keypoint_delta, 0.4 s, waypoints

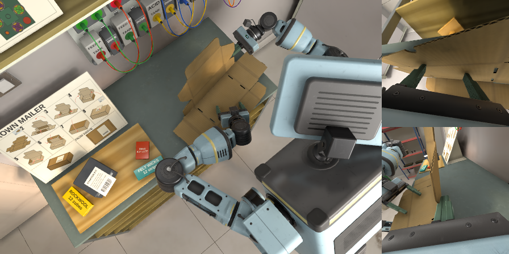R 111 1059 641, -77 34 -54, -57 0 82, 0. L 116 1144 441, -14 64 76, -99 -2 -17, 90. Base. Camera 1165, -4 95 29, 100 4 0

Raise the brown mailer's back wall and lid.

R551496444504498494503498493 L498512501498509493507504496
